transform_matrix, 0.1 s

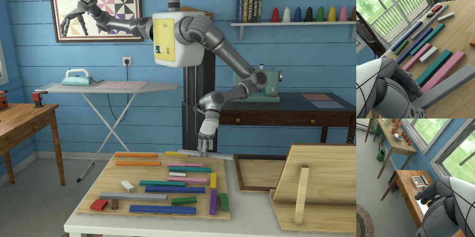R 495 -331 547, 0 0 -100, 100 0 0, 104, tips 9 -10 133, 25 112 135, 7 113 135, -11 113 131. L 224 497 64, -3 -2 -100, -78 -62 4, 19, tips 16 -32 135, 25 -67 136, 7 -68 135, -11 -45 66. Base. Camera 948 1423 604, -51 -80 -31, -84 54 -2
right matrix: 0.001 1.000 0.001 0.495 1.000 -0.001 -0.001 -0.331 -0.001 0.001 -1.000 0.547; gripper: 0.104; thumb: 0.009 -0.010 0.133; index: 0.025 0.112 0.135; middle: 0.007 0.113 0.135; ring: -0.011 0.113 0.131
left matrix: 0.620 -0.784 -0.029 0.224 -0.784 -0.620 -0.021 0.497 -0.001 0.035 -0.999 0.064; gripper: 0.019; thumb: 0.016 -0.032 0.135; index: 0.025 -0.067 0.136; middle: 0.007 -0.068 0.135; ring: -0.011 -0.045 0.066
base: 0.000 0.000 0.000

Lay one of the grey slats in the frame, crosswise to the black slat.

right matrix: 0.001 1.000 0.001 0.495 1.000 -0.001 -0.003 -0.330 -0.003 0.001 -1.000 0.548
left matrix: 0.478 -0.877 -0.055 0.189 -0.878 -0.477 -0.027 0.537 -0.002 0.062 -0.998 0.064; gripper: 0.004; thumb: 0.016 -0.037 0.134; index: 0.025 -0.065 0.135; middle: 0.007 -0.066 0.134
